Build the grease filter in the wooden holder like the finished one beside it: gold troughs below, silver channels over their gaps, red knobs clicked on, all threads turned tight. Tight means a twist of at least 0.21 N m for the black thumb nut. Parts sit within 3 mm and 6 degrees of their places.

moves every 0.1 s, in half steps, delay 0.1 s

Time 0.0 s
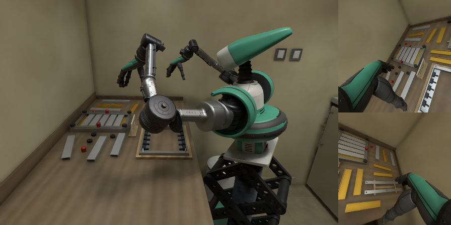C522 R512577589500600500416500555096t515488623i521606624m504606625r487607622l472604602e599576602 L462565487499600501584501446096t515512623i521394624m504394625r487393622l472396602e492564403

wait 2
R498500495497500503500
R495502490492500506500
R491504484485502507500e506502502
R487504476478502509500e512498502
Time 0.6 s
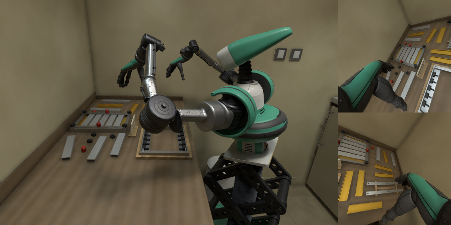C522 R511578587497600495416500555096t515488623i521606624m504606625r487607622l472604602e599576602 L462565487499600501584501446096t515512623i521394624m504394625r487393622l472396602e492564403

R483504469472504514500e514500503
R481502462464504517500e518504504
R480502455456506519500e520508505
R479494450447508520500e522504503
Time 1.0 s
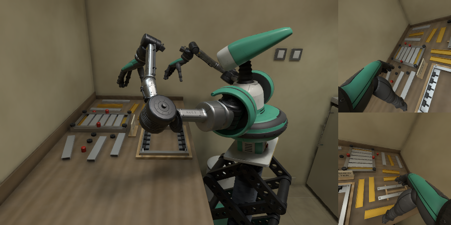C522 R506578578485595471418505557096t515488623i521606624m504606625r487607622l472604602e602577602 L462565487500600501584501446096t515512623i521394624m504394625r487393622l472396602e492564403

R479486444438512519500e524504504
R482480441428514518500e530506504
R484468442420518517500e528506503
R486454449411520514500e533506503
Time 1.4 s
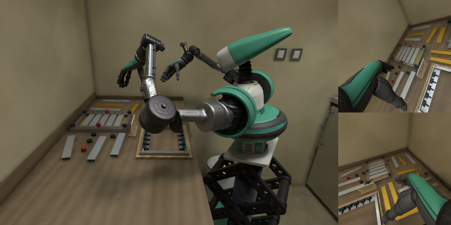C522 R501573565469567433422523558096t515488623i521606624m504606625r487607622l472604602e608578603 L462565487499600501584501446096t515512623i521394624m504394625r487393622l472396602e492564403

R490444456399522510500e533508503
R491430471390526506500e535506502
R493422491383528502500e540506501
R493416514375528499500e540502499
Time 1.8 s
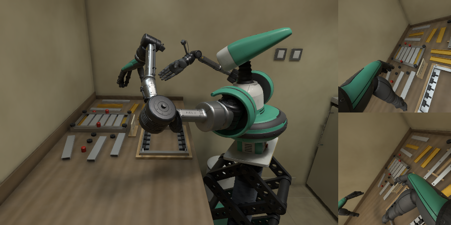C522 R498557558452503412429558540096t515488623i521606624m504606625r487607622l472604602e615579604 L462565487500600501584501446096t515512623i521394624m504394625r487393622l472396602e492564403

R495418540367528494500e545502499
R496424566358528489500e543504498
R497436583350522486500e535506497
R495454583349514484500e520508498
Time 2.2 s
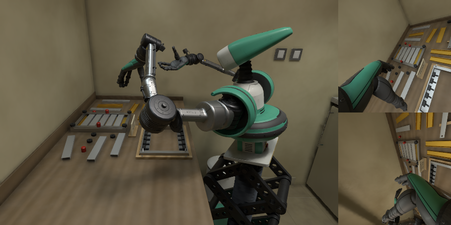C522 R497538574435431467437573473096t515488623i521606624m504606625r487607622l472604602e623579603 L462565487499600501584501446096t515512623i521394624m504394625r487393622l472396602e492564403

R490474566354506481500e509506499
R482496545361496480500e494508500
R478512528368492478500
R473536518371490475500
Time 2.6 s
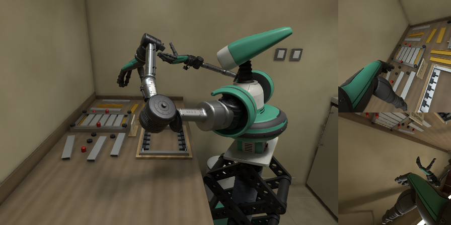C522 R493537585426439527445532423096t515488623i521606624m504606625r487607622l472604602e623580603 L462565487499600501584501446096t515512623i521394624m504394625r487393622l472396602e492564403

R471552509373490471500
R472570501374490465500e478514501
R478584490378492460500
R483592481382496457500
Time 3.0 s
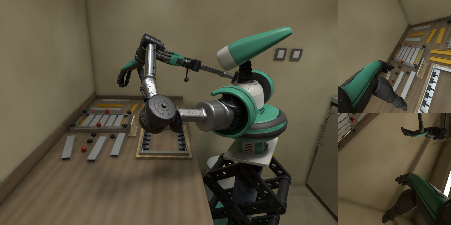C522 R487553587416498554449469420096t515488623i521606624m504606625r487607622l472604602e618583603 L462565487500600501584501446096t515512623i521394624m504394625r487393622l472396602e492564403

R489590483387506455500
R498580495394520451500
R506560513409532452500e474482502
R515540524426538458500e478472501
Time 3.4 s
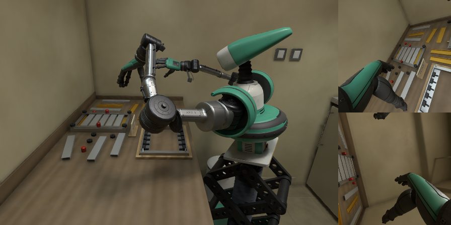C522 R487572586432561540427442464096t515488623i521606624m504606625r487607622l472604602e613582603 L462565487499600501584501446096t515512623i521394624m504394625r487393622l472396602e492564403

R524524529439540462500e479470499
R529516525449540463500e479470499
R533510520457540466500
R538508513462538468500
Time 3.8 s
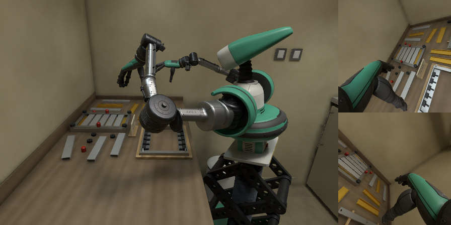C522 R494578590461588526410458509096t515488623i521606624m504606625r487607622l472604602e609577603 L462565487499600501584501446096t515512623i521394624m504394625r487393622l472396602e492564403

R540504507466536471500 L500498500
R541500504471532473500e488472498
R540498499475528474500
R537496498481526476500
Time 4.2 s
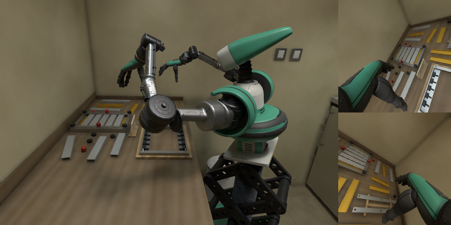C522 R503579591483598512409480537096t515488623i521606624m504606625r487607622l472604602e606572603 L462565487499600501584501446096t515512623i521394624m504394625r487393622l472396602e492564403

R533496497484522480500
R529494495487518483500
R525494496490516486500
R520494496493512489500
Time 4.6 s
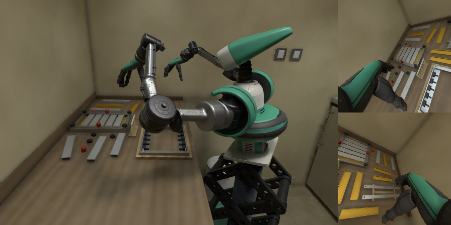C522 R510578589497600503414496551096t515488623i521606624m504606625r487607622l472604602e604569602 L462565487499600501584501446096t515512623i521394624m504394625r487393622l472396602e492564403

R514496496494508494500e498490499
R509498499497504497500e504488499
R504500501499502497500e500498500
Re500500500
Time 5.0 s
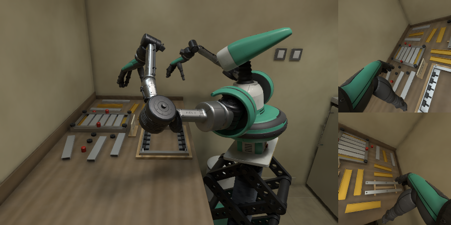C522 R512577589500600500416500555096t515488623i521606624m504606625r487607622l472604602e604568602 L462564487499600501584501446096t515512623i521394624m504394625r487393622l472396602e492564403

hold
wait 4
Ri501500500r500489501l500498501
Ri502500500m501500500r500458494l502476507
Rm502500500r502436467l506446496
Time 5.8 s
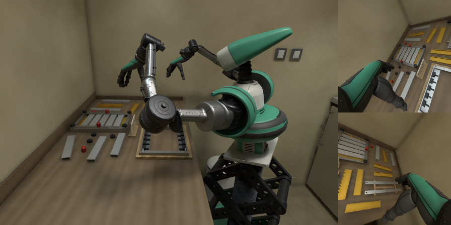C522 R512577589500600500416500555096t515488623i522606624m504606625r487601622l472603603e604568602 L462565487499600501584501446096t515512623i521394624m504394625r487393622l472396602e492564403

Ri502500500m502500500r503447447l507438469
Rr502475452l504460454
Rl502486464
Rr500500493l501500484
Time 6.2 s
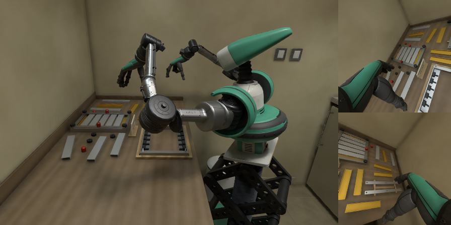C522 R512577589500600500416500555096t515488623i524605624m506606625r490540569l478539566e604568602 L462565487499600501584501446096t515512623i521394624m504394625r487393622l472396602e492564403

Ri500498501r500500497l501501493
R499498496500492500500t500506501i500491501m500494500 L505498491500504500500
R499498491500480500500t500511501i500486501m500488500r500500499l500500497 L513494481500508500500
R498506482500466500500t500511501i500488500m500488500 L524490460500516500500
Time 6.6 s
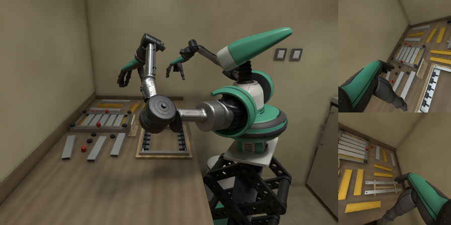C522 R512577589500600500414500551096t515491624i524599626m506603625r490540566l479539560e604568602 L463565486500600501583501444096t515512623i521394624m504394625r487393622l472396602e492564402

R496518475500454500500t500512500i500490499m500488500 L538488439500524500500
R496542475500452500500t500513500i500489500m500488500 L549492424500532500500
R496568480499460502500t500513500i500488500m500488500 L558500418501536498500
R498596487499472502500t500513500i500487500m500488500e537534504 L558520425499534497500
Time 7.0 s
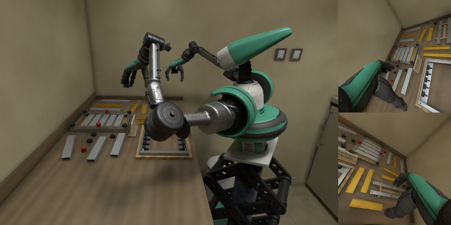C522 R511583584501600500403500523065t515506624i524585625m506587625r490540566l478539559e607574603 L471563474499600501571501430096t515512623i521394624m504394625r487393622l472396602e502568388

R499612491499480502500t500512500i500488500m500488500 L553544438499530497500
R500616494500486500500t500510500i500488500m500488500 L544570452499524497500
R500620494500488500500t500509500i500488500m500488500 L534592463501518498500e594530437
R498610495500490500500t500509500i500495500m500488500 L527598471501516498500
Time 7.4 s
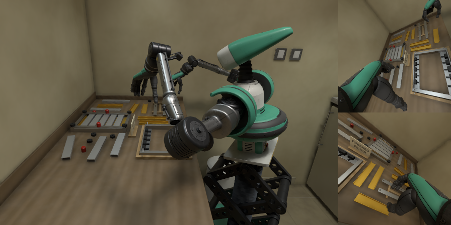C522 R510606582500600500400500509036t515520624i524569625m506573625r490540566l478539559e614581603 L481574462500600500556500417096t515512623i521394624m504394625r487393622l472396602e520573373

R497596497500492500500t500510500i500495500m500495500 L526592475500514500500
R499568497499494502500t500505500i500497500m500495500 L520574479498510499500
R501542498t500504500 L515552486500506500500
R500520500t500504499i500497499m500497499 L509528493500504500500
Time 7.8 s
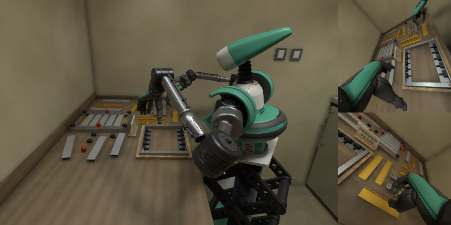C522 R510624582500600500400500504019t515529624i524563625m506564626r490540566l478539559e616586603 L486592457500600500549500413096t515512623i521394624m504394625r487393622l472396602e534576367

R500508500t502519494i499491497m500491496r500501498l501501498
R500502500t500503499i500498499m500498499r500501500l501500500
Rt501511496i499494498m500494498r500500498l500500499
Rt499491503i500505502m500504502r500500501l500500501
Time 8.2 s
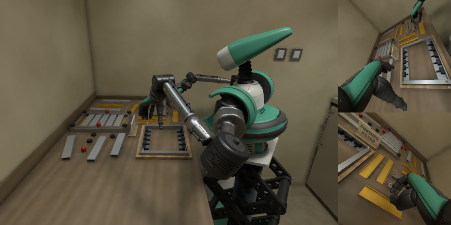C522 R510626582500600500400500504003t516539622i523557624m506558623r490541565l479539559e616587603 L486594456500600500547500412096t515512623i521394624m504394625r487393622l472396602e536576367

Rl500500501
L500500500
R500506500e500494500
R500516500
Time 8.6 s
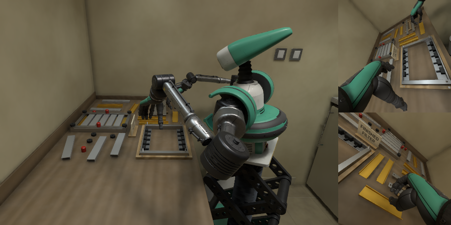C522 R510626581500600500400500504014t515532624i523561625m506561625r490540566l479539560e616586603 L486594456500600500548500412096t515512623i521394624m504394625r487393622l472396602e536576367

R499528502
R499544502
R499548502
R499548502
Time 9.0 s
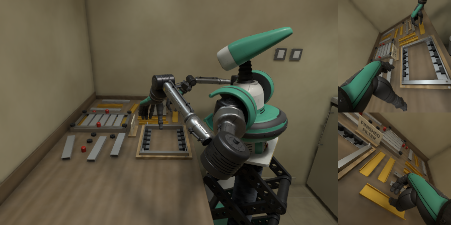C522 R510633582500600500400500504015t515532624i523561625m506561625r490540566l479539560e617588602 L486594456500600500548500412096t515512623i521394624m504394625r487393622l472396602e536576367

R500534500500498500500
R500520500
R498508499500500500500
R500504500
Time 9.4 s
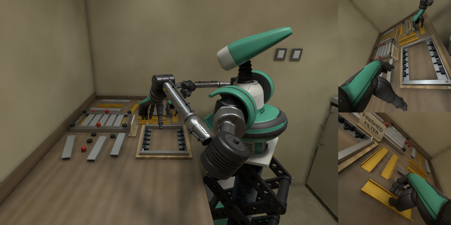C522 R510639582500600500400500503015t515532624i523561625m506561625r490540566l479539560e616590602 L486594456500600500548500412096t515512623i521394624m504394625r487393622l472396602e536576367

R500504500
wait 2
Rt500501500i500499500
R500502500t500505500i500495500m500496500
R500498500
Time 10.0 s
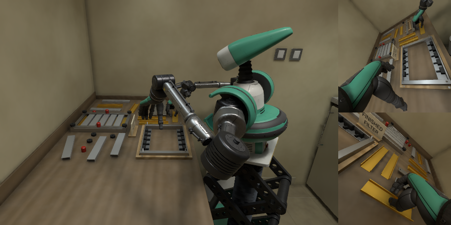C522 R510639582500600500400500503014t515532624i523560626m506561625r490540566l479539560e616590602 L486594456500600500548500412096t515512623i521394624m504394625r487393622l472396602e536576367

Rt500505500i500495500m500496500
Rt500505500i500495500m500496500
Rt500504500i500495500m500496500
Rt500504500m500496500
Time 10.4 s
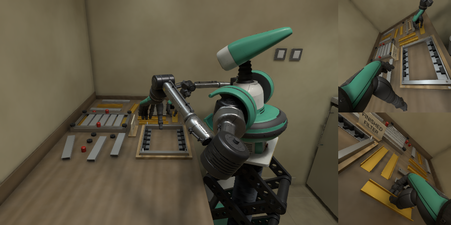C522 R510639582500600500400500503001t515539625i524554626m506555625r490540566l479539560e616590602 L486594456500600500548500412096t515512623i521394624m504394625r487393622l472396602e536576367

Rt500505500i500500499m500495500
Rt500503499i500497499m500499500
R500494500t501508497i499495498m500498498r500500498l500500498
R500486500t501513494i498492497m500496496r500500497
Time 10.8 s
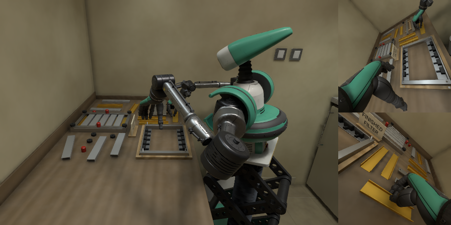C522 R510639582500600500400500503000t515539625i524553626m506554625r490540566l479539559e616590602 L486594456500600500548500412096t515512623i521394624m504394625r487393622l472396602e536576367

R500470500t501514494i498492497m500495496l501500497
R501456498500498500500m499494497r500500497l501501497
R500442487500490500500m499494498r500500497
R495438473500480500500l501500498
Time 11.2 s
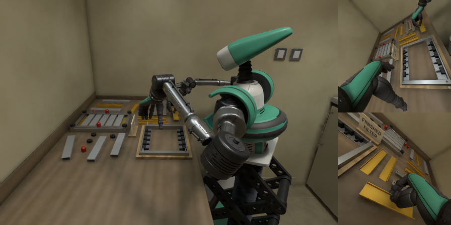C522 R510629580500600500400500499000t515540624i524552625m506553624r490540561l479540556e616588603 L486594456500600500548500412096t515512623i521394624m504394625r487393622l472396602e536576367

R489440452500460500500r500500497l500500498
R484450431500444500500e458488500
R479462414500430500500t502514495r500501497l500500498
R478474404500422500500
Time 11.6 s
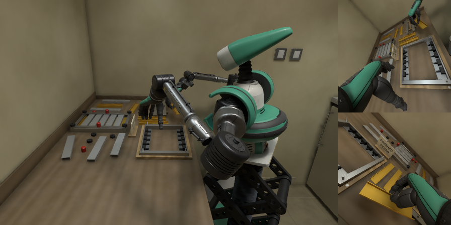C522 R506620565500600500409500458000t515540624i524552625m506553625r490541559l479540553e608586602 L486594456500600500548500412096t515512623i521394624m504394625r487393622l472396602e536576367

R477484401500420500500r500501498l500501498
R479492402500420500500
R477500401500418500500
R477506401499418502500r500501499l500501499e402510458
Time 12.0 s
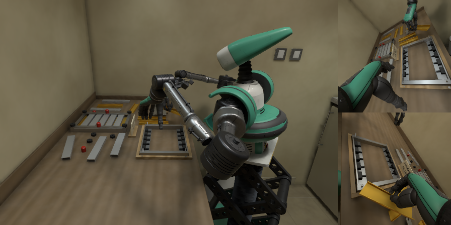C522 R502619548500600500441500419000t515540624i524552625m506553625r490541557l478541552e589589598 L486594456500600500548500412096t515512623i521394624m504394625r487393622l472396602e536576367

R479514402499422502500e403508450
R481518409499426502500e408508443
R484524425500438500500
R487524445500454500500r499501499
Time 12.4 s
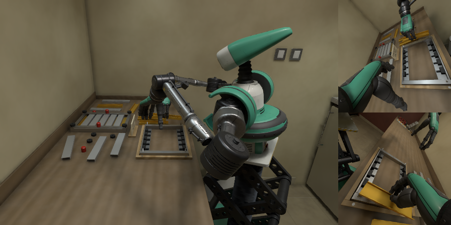C522 R497623527500600500493500400000t515540624i524552625m506553625r490542556l478542551e571590587 L486594456500600500548500412096t515512623i521394624m504394625r487393622l472396602e536576367

R493522470499476502500
R498516487499490502500
R499508497
R501504498
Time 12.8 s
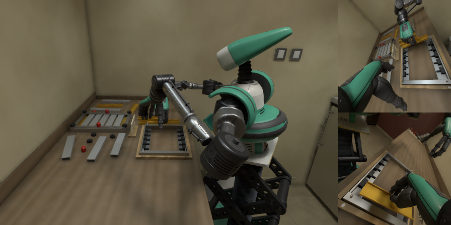C522 R496626525500600500501500400000t515540624i524552625m506553625r490543556l478542551e567592583 L486594456500600500548500412096t515512623i521394624m504394625r487393622l472396602e536576367

hold
R500500500
hold
hold
R500504500503500499500
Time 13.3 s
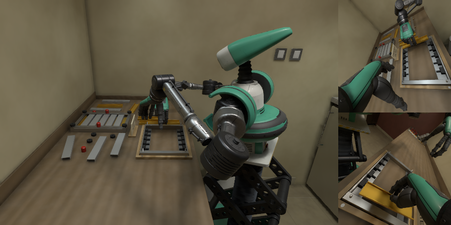C522 R496626525500600500501500400000t515540624i524552625m506553625r490543556l478542551e567592583 L486594456500600500548500412096t515512623i521394624m504394625r487393622l472396602e536576367

R500510500503502499500
R501518498505504498500
R503526499505506498500
R503528499503506497500
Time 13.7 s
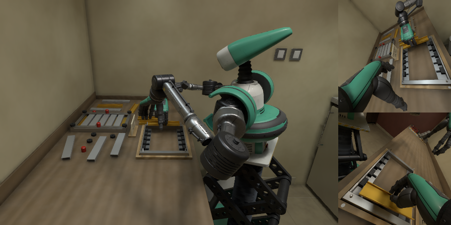C522 R496630524501600503499503400000t515540624i524552625m506553625r490543556l478542551e567593582 L486594456500600500548500412096t515512623i521394624m504394625r487393622l472396602e536576367

R502528501503506497500
R499524502
R499520502
R499518502
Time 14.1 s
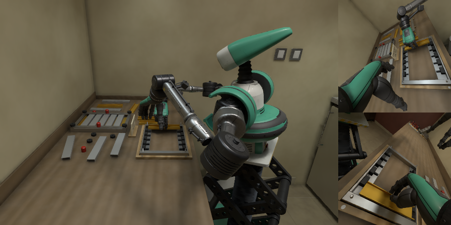C522 R496635525503600504496504400000t515540624i524552625m506553625r490543556l478542551e567595582 L486594456500600500548500412096t515512623i521394624m504394625r487393622l472396602e536576367

R501518503
R501514503
R500508500
R500504500
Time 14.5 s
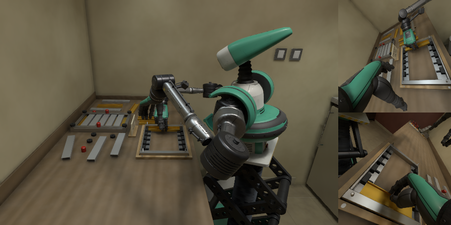C522 R496638525503600504496504400000t515540624i524552625m506553625r490543556l478542551e568597582 L486594456500600500548500412096t515512623i521394624m504394625r487393622l472396602e536576367

hold
hold
hold
R500500500t501507498i499497499m500497499
Rt500499500i500499500m500499500
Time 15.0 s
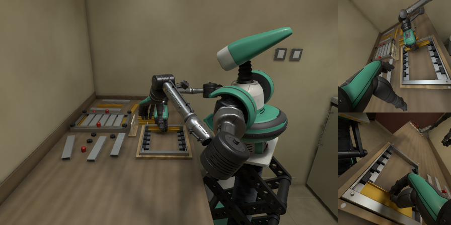C522 R496638525503600504496504400000t515540624i524552625m506553625r490543556l478542551e568597582 L486594456500600500548500412096t515512623i521394624m504394625r487393622l472396602e536576367

Ri500501500m500501500
Rt500499500i500502500m500502500
Rt500499500i500503500m500503500
Rt500498500i500503500m500503500
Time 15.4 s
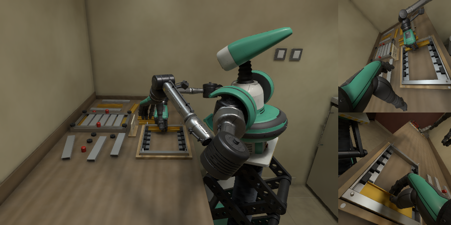C522 R496638525503600504496504400002t515538624i524554625m506555625r490543556l478542551e568597582 L486594456500600500548500412096t515512623i521394624m504394625r487393622l472396602e536576367

Rt500494500i500508500m500506500r500499504l501498502
Rl501497503
Rm500504500r500498507l501498505
hold
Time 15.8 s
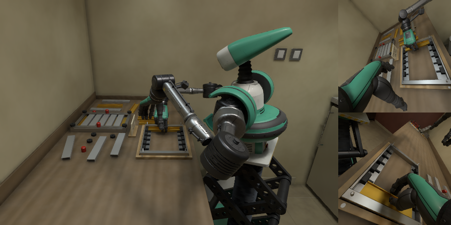C522 R496638525503600504496504400014t515532624i524561625m506561625r490541560l479539554e568597582 L486594456500600500548500412096t515512623i521394624m504394625r487393622l472396602e536576367

Rr500500504
Rr500500502l500500502
R500496500r500500502
R500492500l500500502
R502478501r500500502e498484506
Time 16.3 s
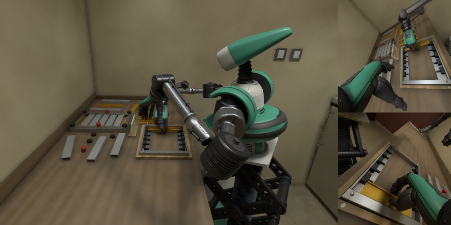C522 R496638525503600504496504400015t515532624i524562625m506561625r490541564l478539557e568596582 L486594456500600500548500412096t515512623i521394624m504394625r487393622l472396602e536576367

R502462501l501500502
R501446511500506500500r500499501
R500434525500514500500 L500498500
R498428550499524502500
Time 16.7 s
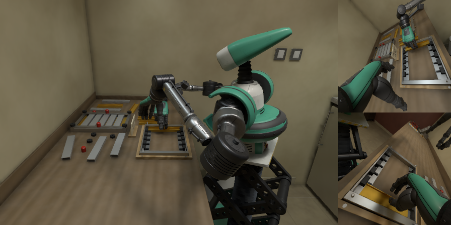C522 R496628527503600504492504400015t515532624i524562625m506561625r490540566l479539560e568592584 L486594456500600500548500412096t515512623i521394624m504394625r487393622l472396602e535576367

R497428577499536502500
R496430598500546500500e549466542
R494436610498554499500e553464542
R494444614498556499500
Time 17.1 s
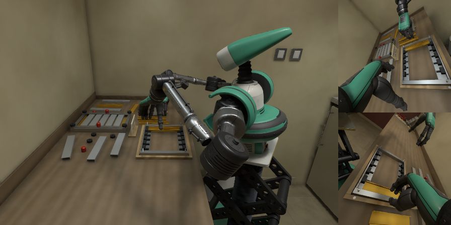C522 R496615543503600503467504406015t515532624i524562625m506561625r490540566l479539560e577585592 L486594456500600500548500412096t515512623i521394624m504394625r487393622l472396602e535576367

R495456619499558502500
R494470623499560502500
R494484627499562502500
R493494631500562500500
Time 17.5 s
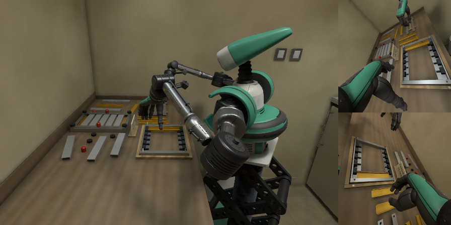C522 R495607568503600500431502428015t515532624i524562625m506561625r490540566l479539560e588582598 L486594456500600500548500412096t515512623i521394624m504394625r487393622l472396602e535576367

R493498631502562501500e539484516
R493500631502564501500
R494504629501564503500
R494510629501564503500
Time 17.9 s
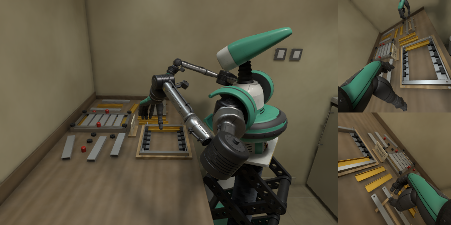C522 R493607595502600499406502466015t515532624i524562625m506561625r490540566l479539560e595580601 L486594456500600500548500412096t515512623i521394624m504394625r487393622l472396602e535576367

R494514629501564503500
R491516624502560501500
R493518614504556501500
R494514591504546501500e491490497
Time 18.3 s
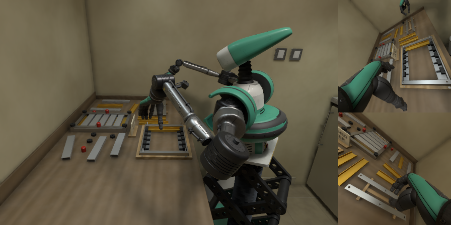C522 R492609621501600499400501510015t515532624i524562625m506561625r490540566l479539560e595579601 L486594456500600500548500412096t515512623i521394624m504394625r487393622l472396602e535576367

R497510564502532501500
R498506537502518501500
R497504514502508501500
hold
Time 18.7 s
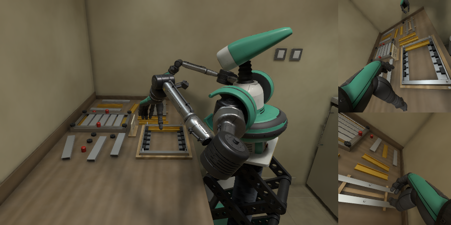C522 R492611633500600499405500530015t515532624i524562625m506561625r490540566l479539560e594578600 L486594456500600500548500412096t515512623i521394624m504394625r487393622l472396602e535576367

hold
hold
hold
B500499501
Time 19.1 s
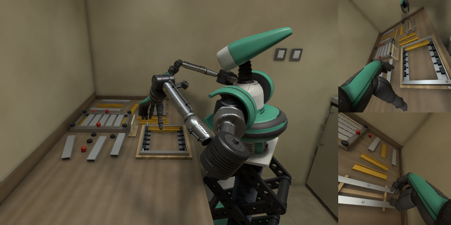C522 R492612633500600500405500530015t515532624i524562625m506561625r490540566l479539560e593578600 L486594456500600500548500412096t515512623i521394624m504394625r487393622l472396602e535576367

B500495510
B501486525
B503477543
B504469557
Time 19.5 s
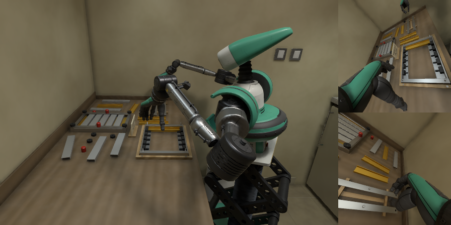C522 R484611630500600500403500524015t515532624i524562625m506561625r490540566l479539560e588578604 L490594453500600500553500415096t515512623i521394624m504394625r487393622l472396602e545576367

B504464566
B504462568
B504465564
B504471554
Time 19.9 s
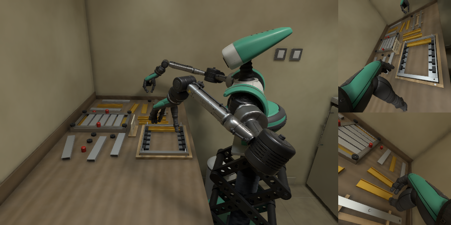C522 R463611621500600500400500505015t515532624i524562625m506561625r490540566l479539560e570578614 L503594448500600500568500427096t515512623i521394624m504394625r487393622l472396602e573576373

B502479540
B501489522
hold
hold
